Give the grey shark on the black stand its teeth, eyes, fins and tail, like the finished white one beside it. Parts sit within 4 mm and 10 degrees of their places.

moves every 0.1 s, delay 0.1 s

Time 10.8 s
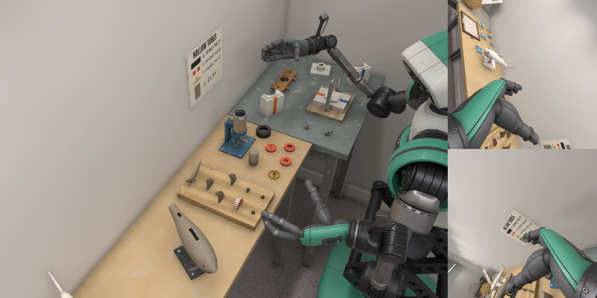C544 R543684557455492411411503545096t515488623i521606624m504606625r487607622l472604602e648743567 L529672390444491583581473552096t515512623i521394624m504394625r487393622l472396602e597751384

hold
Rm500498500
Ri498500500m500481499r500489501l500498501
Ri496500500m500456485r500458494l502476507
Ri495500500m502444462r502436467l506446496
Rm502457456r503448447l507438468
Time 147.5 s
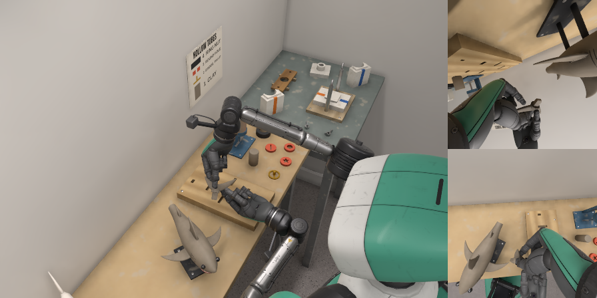C544 R487715439504575434457561566000t515537625i516554626m507545563r490542556l478542551e576688435 L498719438429436530539429441006t515469624i516440626m506456575r490460566l479461559e497735344

L498498500t500496500i501507499
Lt500496500i500502499
Lt500496500
Lt500495500
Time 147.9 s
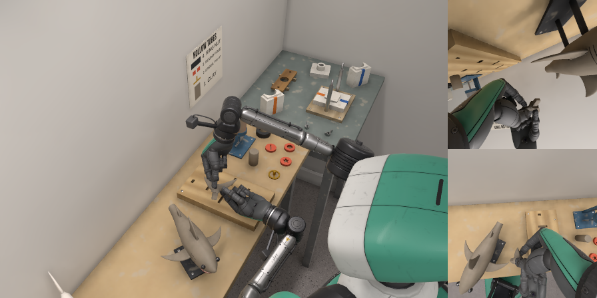C544 R487715439504575434457561566000t515536625i516554626m507545563r490542556l478542551e576688435 L497719438429436530539429441000t515464624i516444626m506456575r490460566l479461559e496735344

Lt500495500
Lt500499499i500502499
Lt500495498i501508498m501500498r500499499l500500499
Lt501491496i502513496m501500497r500500497l501500497
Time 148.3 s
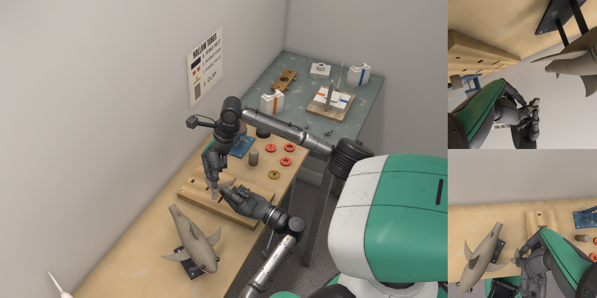C544 R487715439504575434457561566000t515537625i516554626m507545563r490542556l478542551e576688435 L497719438429436530539429441000t515462624i516444625m506456574r490460566l479461559e496735344

Lt501488496i502513495
R500499500t501507498i501492498 Lt501488496m500500497r500500497
Rt500501500i500500501 Lm500500497r500500497l501499498
Rt500499500i500501500 Lm500500497l500500498
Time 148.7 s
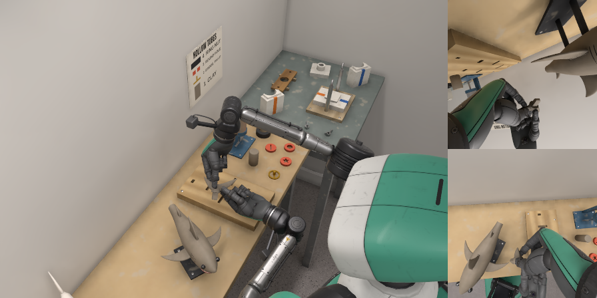C544 R487715439504575434457561566000t515536625i516555626m507545563r490542556l478542551e576688435 L497719438429436530539429441000t515462624i516445625m507456571r490460563l479461556e496735344

R500499500t500498500i500501500 Lm500500497r500500497l500500498
Rt500498500i500502500 Li502511496m500500497r500500497l500500498
Rt500498500i499505500
Rt500493499i498514498m500499504r500499504l500499503 Lm500500497r500499497l500499498
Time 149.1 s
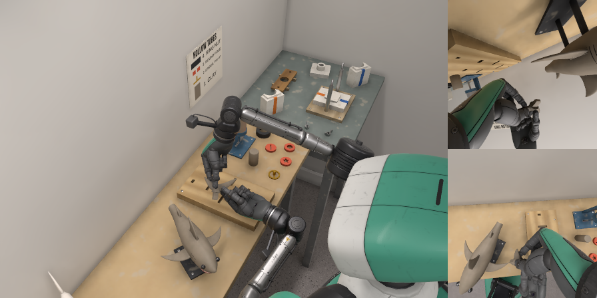C544 R487715440504575434457561566002t515533625i516554626m507545563r490542556l478542551e575688435 L497719438429436530539429441000t515462624i516445625m507456567r491460559l479460554e496735344

Rt501490499i498520498m500499506
R500496503t500494499i498514498m500499508r500499507l501498506
R500490509t500499500i500503500 Lm500500497r499499499l500499499
R504483514501501500500m500500505r500499504l500500503e501485503 L500499500
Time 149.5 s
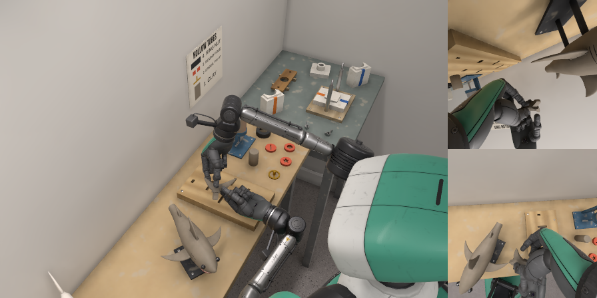C544 R487713441504575434457561566017t515525624i514571625m507544570r490541563l479539556e575686435 L497719438429436530539429441000t515462624i516445625m507456565r490459557l479459552e496735344

R511480517502502501500t500502500i501495500m500499503r500500502l500500502e511483508
R524479518503504502500t500499500i500499500m500500502r500500502l500500502e526488515 L499499500500500498500t502488496m500499499r500498499l500499499
R540480516504505502500i500501500m500500502l501499502e542499518 L496500501500501495500
R552483514505506502500l500500501 L492501502501502490500
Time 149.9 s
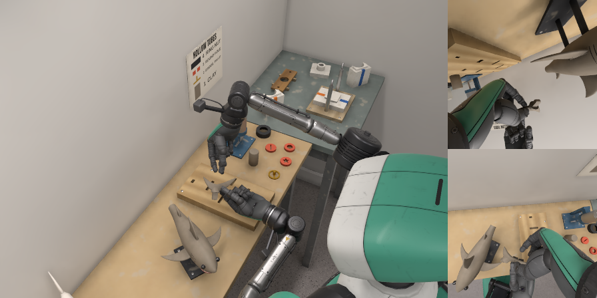C544 R495706448500577437460558571015t515526624i515568626m507543573r490540565l479539559e584682440 L496719439427438530536428441000t515461624i516445625m507455562r490457556l478458551e496735344

R557484513506507502500l500500501 L487500503501502485500
R557485511507508502500 L485500503501502481500
R557485510507508502500 L485499504500503480500e496500498
R556485510508508502500 L487499504500503480500e496499499
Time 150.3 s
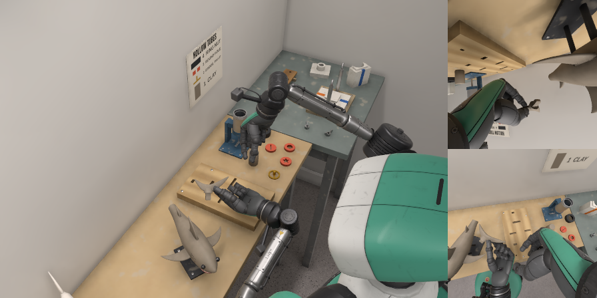C544 R518700453490583445466549580016t515525624i515569626m507543574r490540566l478539560e607684444 L490720440416457532517422440000t515461624i516445625m507455562r490457556l478458551e495736342

R557485510509508502500 L488498504500503480500
R557484509510508501500 L489498503501503479500
R557485509511508500500 L490498503501503479500
R556485509511506499500 L490497503500503480500e496498501
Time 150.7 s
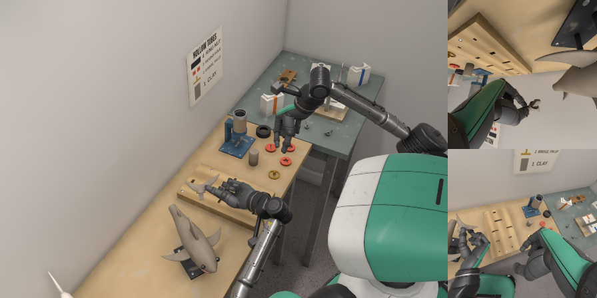C544 R540694457483589458475537589016t515525624i515569626m507543574r490540566l478539560e628683443 L485720442409482536492421439000t515461624i516445625m507455562r490457556l478458551e495736342

R555484510511504498500 L490497503500502480500e486492504
R555484510511502496500e547486482 L490497502500502480500e478487505
R554484510511500495500 L490497503500502479500e475484504
R554485510510498495500 L489496502500503479500e475484502
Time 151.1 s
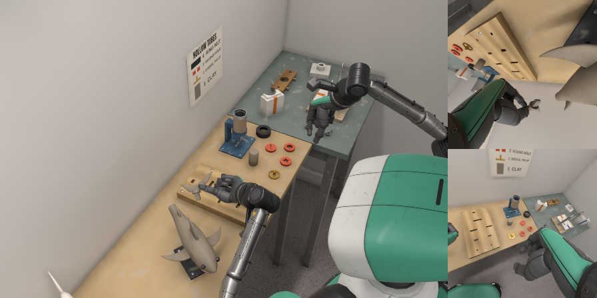C544 R559689461484595472479525595016t515525624i515569626m507543574r490540566l478539560e643680438 L482721443408504539471425440000t515461624i516445625m507455562r490457556l478458551e490733343

R554485510509497496500 L489496503501503479500e480487500
R555486511508497496500 L490498502501502480500e485491499
R555485512507497496500 L490498503500502480500
R553486512505497497500 L490499502500503479500
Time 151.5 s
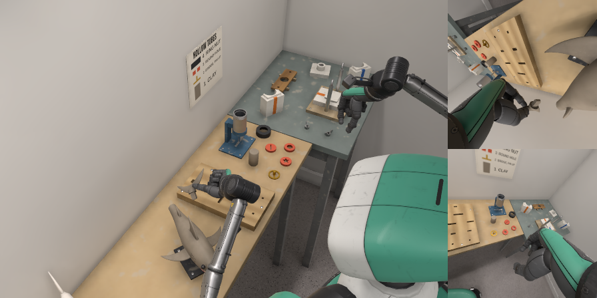C544 R584683467491598485476513596016t515525624i515569626m507543574r490540566l478539560e664673423 L477721444415532542447438442000t515461624i516445625m507455562r490457556l478458551e481727343

R549486511504498498500 L489499503500503479500
R541488509503498498500 L488500502500502479500
R530491506 L487499503500502480500
R518495504501499499500 L487500503500502480500
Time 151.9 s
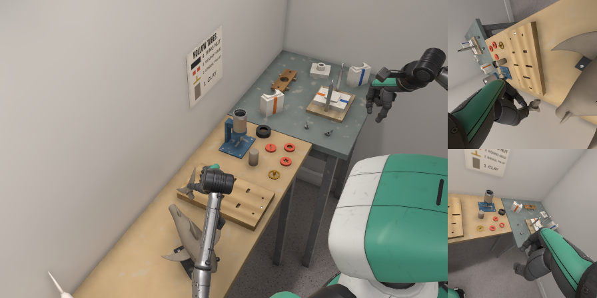C544 R600678470494599489474509596016t515525624i515569626m507543574r490540566l478539560e672669412 L474721445428553545432453444000t515461624i516445625m507455562r490457556l478458551e481727343

R508498502501500500500 L486501504500502480500
L485503503501502479500
L483504503501502479500e492493500
L481505503501502480500e488490499
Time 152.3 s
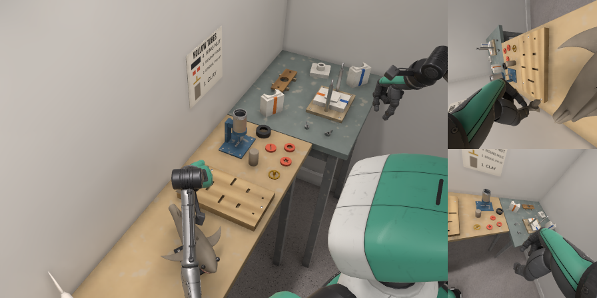C544 R603678471494599489474509596016t515525624i515569626m507543574r490540566l478539560e674667409 L469723447447571547420475446000t515461624i516445625m507455562r490457556l478458551e480726345

L477506504500502480500
L473511503500502480500
L468516501501502481500
L472517497501501485500
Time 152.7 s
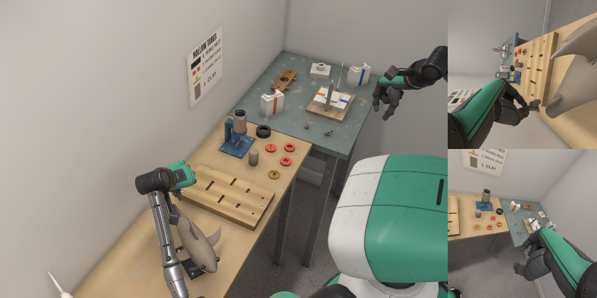C544 R603678471494599489474508596016t515525624i515569626m507543574r490540566l478539560e674667409 L458728449472583548414500449000t515461624i516445625m507455562r490457556l478458551e476721346

L482513491501501489500
L493507489500501494500
hold
Lt503488496
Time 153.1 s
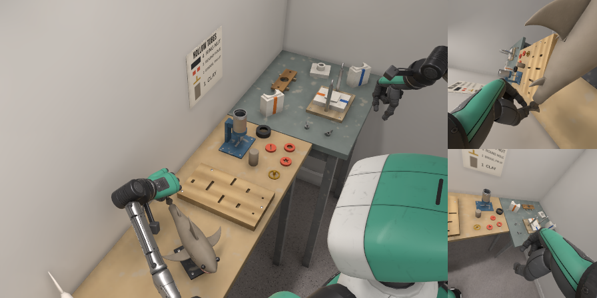C544 R603677471494599489474509596016t515525624i515569626m507543574r490540566l478539560e674667409 L454732445482586548414510450000t515461624i516445625m507455562r490457556l478458551e475721344

hold
hold
L500499500500499500500
L500498499501498500500
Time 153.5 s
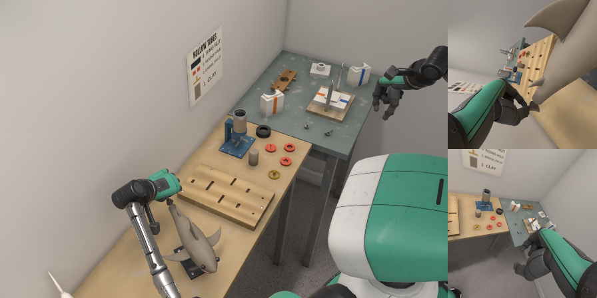C544 R603678471494599489474509596016t515525624i515569626m507543574r490540566l478539560e674667409 L454732446481586548414509450000t516461624i517445625m507455562r490457556l478458551e475721344

L499496499501496501500
L499496498501494502500
R500500500 L499495499502494502500
L500498497
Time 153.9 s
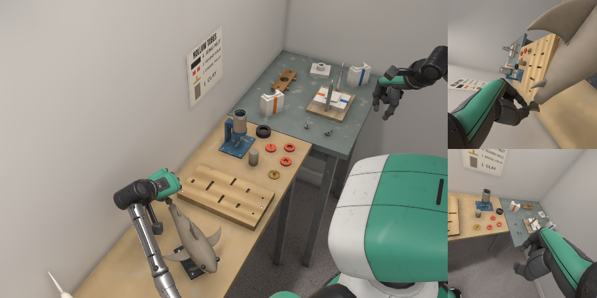C544 R603678471494599489474509596016t515525624i515569626m507543574r490540566l478539560e674667409 L453731445477584548417509444000t516461624i517445625m507455562r490457556l478458551e476723342

L501499496
L502499496
L502499496
L502500495
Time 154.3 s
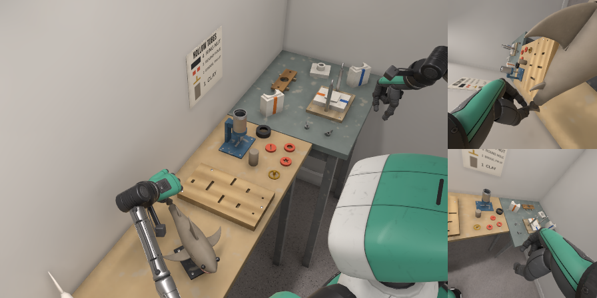C544 R603678471494599489474509596016t515525624i515569626m507543574r490540566l478539560e674667409 L454730444476584549418509444000t516461624i517445625m507455562r490457556l478458551e476724341

L503500495
L503500495
L503499495
L503500495
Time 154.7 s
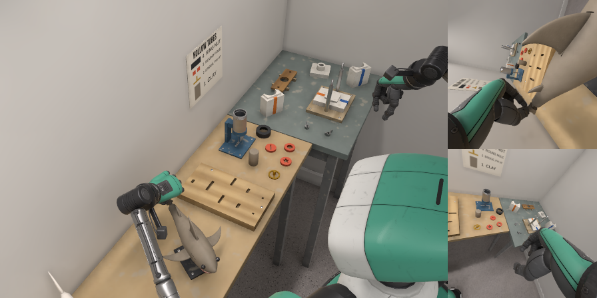C544 R603678471494599489474509596016t515525624i515569626m507543574r490540566l478539560e674667409 L455730442476584549418509444000t516461624i516445625m507455562r490457556l478458551e476725340

L503500495
L503500495t502493498i501508498
L502499495t501497499i500505499m500500501r500500501l500500501
L502500496m500501502l501501502
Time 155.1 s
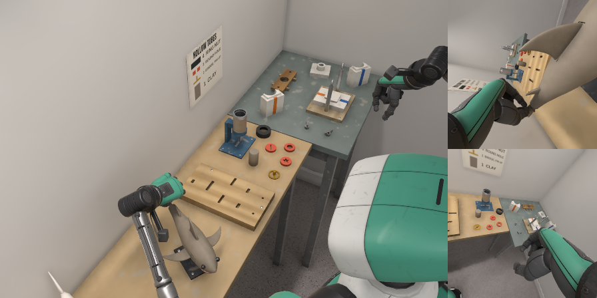C544 R603678471494599489474509596016t515525624i515569626m507543574r490540566l478539560e674667409 L456731440476584549418509444000t516461624i516445625m507455562r490457556l478458551e477727338

L502499497t501496499i501505498m500501503r500501502
L502500498t501494499i501506498
hold
Lt499495499l500500501
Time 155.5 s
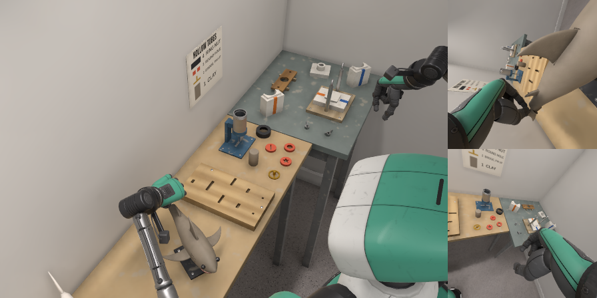C544 R603678471494599489474509596016t515525624i515569626m507543574r490540566l478539560e674667409 L457731439476584549418510444000t517460624i517448625m507456565r490458558l479459552e477727337

Lt499494498i501506498
Lt499492497i501508497m500500499r500500499l500500499
Lt500491497i502509497m500500498r500499498
Lt500490496i502510496m500499498l500499498
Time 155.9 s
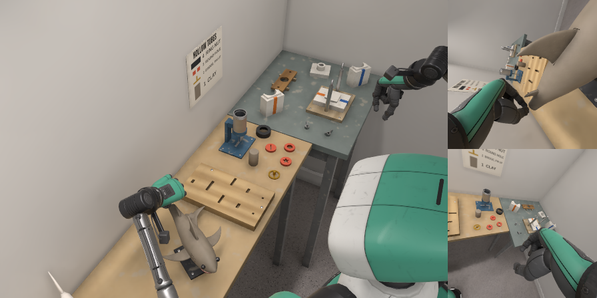C544 R603678471494599489474509596016t515525624i515569626m507543574r490540566l478539560e674667409 L457731439476584549418510444000t516458624i517448625m507456564r490458557l478459552e477727337

Lt500489496i502511496
Lt500495498i501505498m500499498r499499498l500499498
Lt499499499i500502499m499500500r499500500l501500500
L498500503i500502499m500501502r500501502l501501502
L494499510m500501504r500502504l501502503
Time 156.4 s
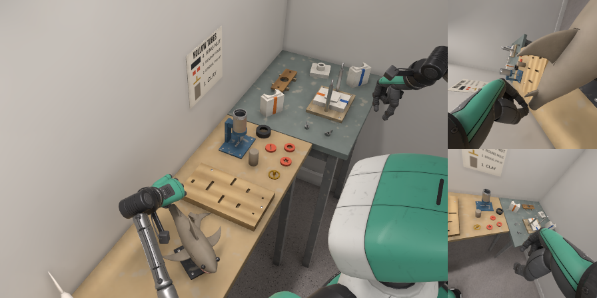C544 R603678471494599489474509596016t515525624i515569626m507543574r490540566l478539560e674667409 L457731439476584549418510444000t516459624i517448625m506455563r490457556l478458551e477727337

L491495507499497497500t500500499i500501500m500502503l501501503
L491487494498493493500t499506501i499493501m500502504r500501504l501501504
L492481480497489490500t500513501i499486501m500502505r500500504l500501503
L495479473496486488500t499514501i498484501r500501503l501502503
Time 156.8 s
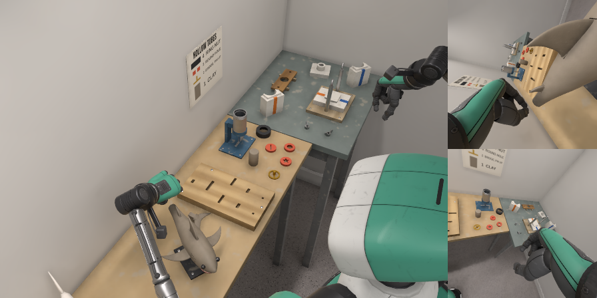C544 R603678472494599489474509596016t515525624i515569626m507543574r490540566l478539560e674667409 L453728440479586546422513439000t515462624i516445625m506457568r490459560l479460555e475726338

L497482472495485487500t500511500i499489500m500500502r500500502l500501503
L498486475495485487500t500505500m500500502r500500502
L498489479495485486500m500500502r500500502
L498490481495484486500r500500502l500500502
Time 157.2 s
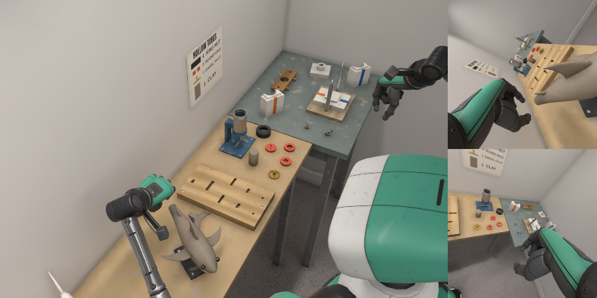C544 R603678471494599489474509596016t515525624i515569626m507543574r490540566l478539560e674667409 L453721429486592537439522423015t515475624i515431626m507458571r490459564l479461558e475728333

L499491481495484487500m500499502
L500492481495485487500r500501501
L500492481495485487500r500501501e506506496
L499492480495485487500
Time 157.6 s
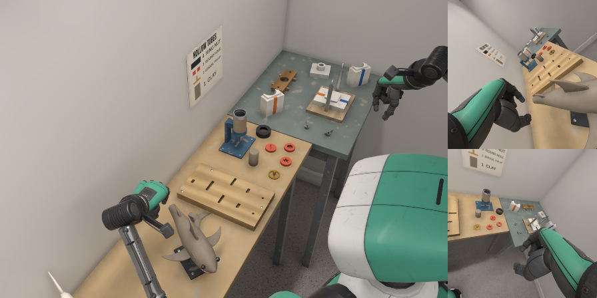C544 R603678471494599489474509596016t515525624i515569626m507543574r490540566l478539560e674667409 L453718421497596529462526411016t515475624i515431626m507457573r490460565l478461560e476730331

L500492477496485487500
L500492473496486488500
L501491473496488490500
L500491476497491493500
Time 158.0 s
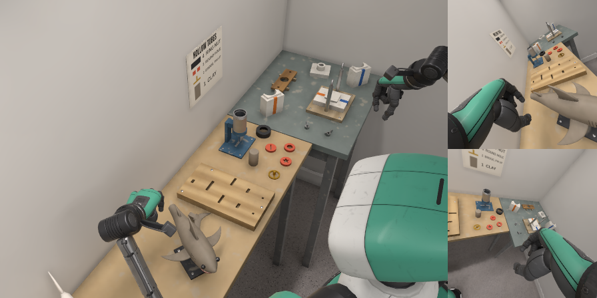C544 R603678471494599489474509596016t515525624i515569626m507543574r490540566l478539560e674667409 L453715411508597525486526404016t515475624i515431626m507457574r490460566l478461560e478732327

L500493484498495495500
L500497492499498498500
hold
hold
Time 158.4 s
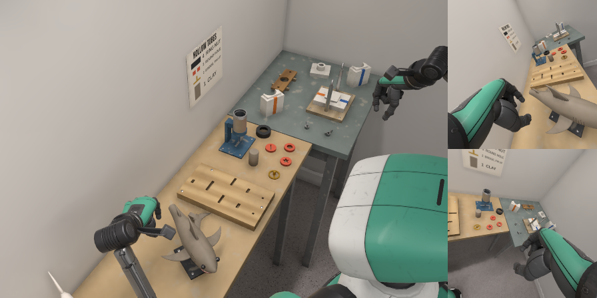C544 R603678471494599489474509596016t515525624i515569626m507543574r490540566l478539560e674667409 L453713406512596524494525403016t515475624i515431626m507457574r490460566l478461560e478733326

hold
B500500501
B501497510
B504492527
B507487547
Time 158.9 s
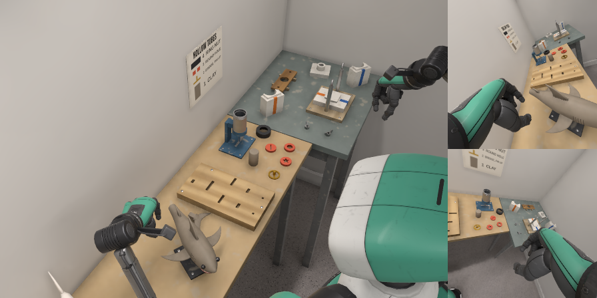C544 R601677472494599490472508596016t515525624i515569626m507543574r490540566l478539560e672667413 L452713404511596524495524403016t515475624i515431626m507457574r490460566l478461560e479733324

B509483560
B510482564
B509483559
B507487548
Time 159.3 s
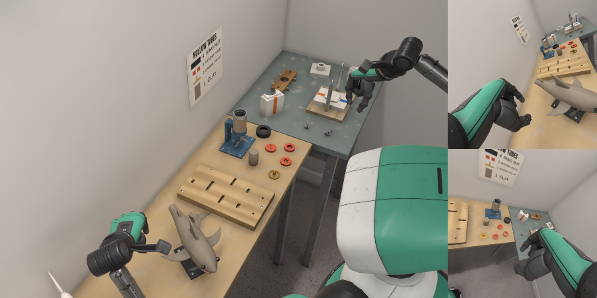C544 R584678481495599489459509591016t515525624i515569626m507543574r490540566l478539560e664667430 L446713393508597525509524403016t515475624i515431626m507457574r490460566l478461560e484733318

B504492530
hold
hold
hold
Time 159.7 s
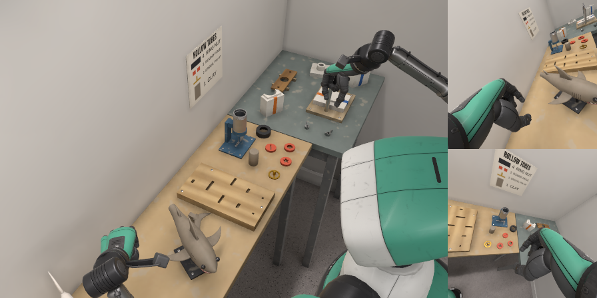C544 R572678486497599488451509587016t515525624i515569626m507543574r490540566l478539560e656667442 L443713385505597526518524405016t515475624i515431626m507457574r490460566l478461560e487733313

hold
hold
hold
hold
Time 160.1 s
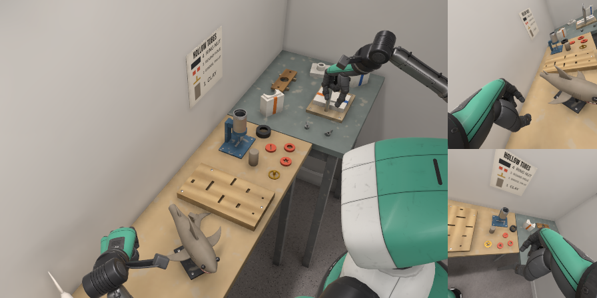C544 R572678485496599488451509587016t515525624i515569626m507543574r490540566l478539560e656667442 L443713385505597526518524405016t515475624i515431626m507457574r490460566l478461560e487733313

hold
R492505496501497500500t500498500i500502500
R483511493501493501500t500497500i500503500
R470520489501487501500
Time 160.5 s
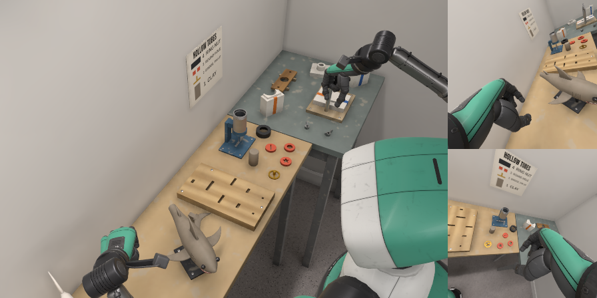C544 R570679484497599489449508585017t515525624i515569626m507543574r490540566l478539560e656667443 L443713385505597526518524405016t515475624i515431626m507457574r490460566l478461560e487733313

R461524487502484502500
R457527485503481503500
R458526485503480503500
R462524486503480503500
